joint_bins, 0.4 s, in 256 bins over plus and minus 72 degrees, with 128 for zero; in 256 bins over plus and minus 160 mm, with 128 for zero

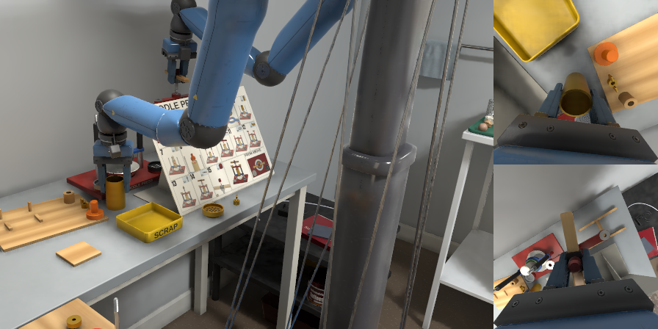R joints -11 30 92 -7 -112 -153, 619 -137 283, 20 -7 -98, -33 -94 0, 27. L joints -2 10 83 0 -93 -43, 496 202 58, 0 0 -100, 70 71 0, 50. Torso joints 792. Base. Camera -467 909 595, 56 -74 -37, -78 -62 6

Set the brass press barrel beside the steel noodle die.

128 128 128 128 128 128 0 128 128 128 128 128 128 195 128 128 128 128
